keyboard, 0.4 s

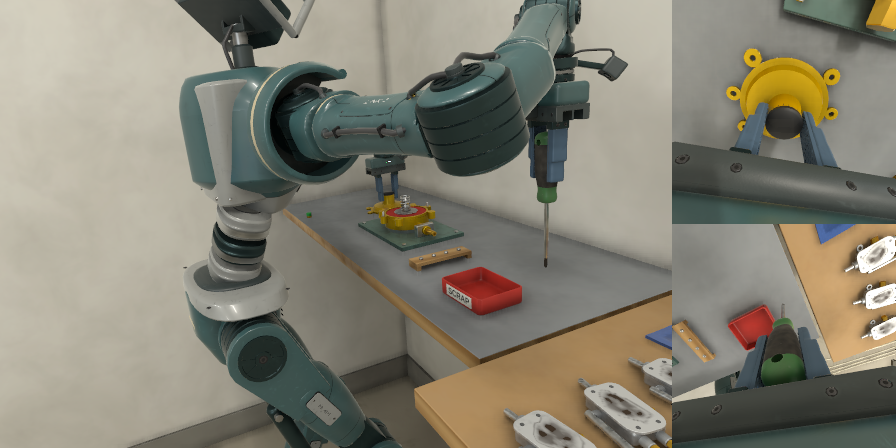R 286 151 652, -1 100 -2, 15 -2 -99, 32. L 121 336 1365, 0 100 0, -93 0 -36, 37. Base. Camera 380, -3 29 96, 99 11 0

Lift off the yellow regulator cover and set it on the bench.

R> x32 L> f1 z21
